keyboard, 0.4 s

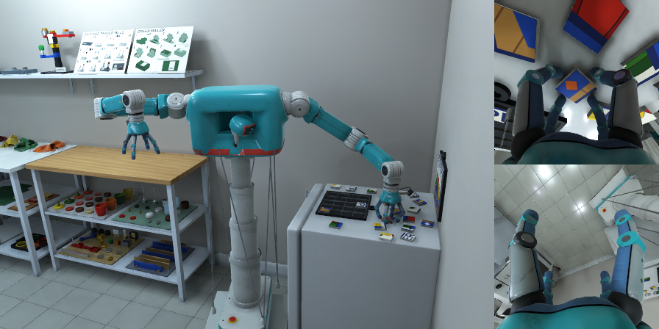R -450 422 1507, 0 100 0, 99 0 -14, 126, tips 0 -73 123, 72 0 123, 0 72 123, -72 0 123. L 562 743 1465, 0 100 -1, 81 0 -58, 56, tips 0 35 123, 35 0 123, 0 -34 123, -34 0 123. Base. Camera 756, -1 31 95, 100 4 0

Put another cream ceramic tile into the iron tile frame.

L> f1 x9 thumb 0 -5 0 index -5 0 0 middle 0 4 0 ring 4 0 0
